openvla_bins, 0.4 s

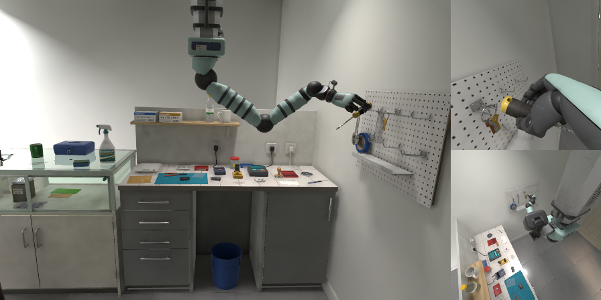R 628 -188 1330, 80 58 17, 21 0 -98, 26, tips 15 25 124, 22 67 125, 5 66 125, -12 43 56, -28 40 51. Base. Camera 1514, 3 -97 -22

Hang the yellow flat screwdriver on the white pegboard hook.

166 125 73 144 162 148 29 128 128 128 128 128 128 128 128 128 128 128 128 128 128 128 128 128 128
